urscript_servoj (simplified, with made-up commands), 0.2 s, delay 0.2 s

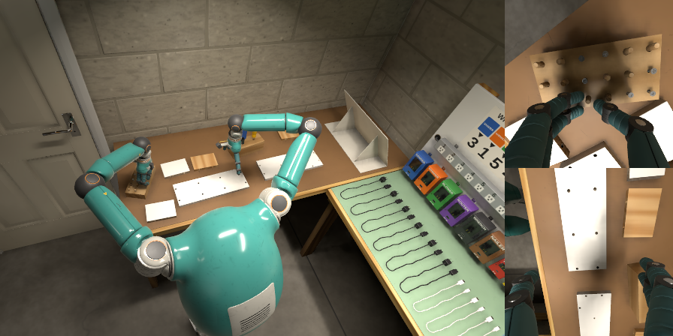R joints 148 84 -117 120 116 -78 63, 411 -246 174, 1 -1 -100, 99 -13 1, 126, tips 0 -81 142, 12 79 144, -12 80 144. L joints 118 50 -98 84 -76 77 10, 556 132 54, 0 6 -100, 70 -71 -5, 13, tips 0 15 145, 12 -15 146, -12 -15 146. Torso joints 430. Base. Camera -363 252 1234, 50 -40 -77, -50 -85 12
right: servoj([2.5830, 1.4696, -2.0344, 2.0976, 2.0201, -1.3581, 1.0947])
right: rq_move(0)
right: set_thumb([0.000, -0.081, 0.142])
right: set_index([0.012, 0.079, 0.144])
right: set_middle([-0.012, 0.080, 0.144])
left: servoj([2.0533, 0.8649, -1.7076, 1.4599, -1.3181, 1.3459, 0.1786])
left: rq_move(230)
left: set_thumb([0.000, 0.015, 0.145])
left: set_index([0.012, -0.015, 0.146])
left: set_middle([-0.012, -0.015, 0.146])
set_torso([0.430])
set_base([0.000, 0.000, 0.0000])

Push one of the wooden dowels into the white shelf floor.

right: rq_move(1)
right: set_thumb([0.000, -0.082, 0.142])
right: set_middle([-0.012, 0.080, 0.143])
left: servoj([2.0513, 0.8640, -1.7097, 1.4597, -1.3177, 1.3473, 0.1786])
left: rq_move(225)
left: set_thumb([0.000, 0.017, 0.146])
left: set_index([0.012, -0.015, 0.147])
left: set_middle([-0.012, -0.015, 0.147])
set_base([0.000, 0.000, 0.0003])
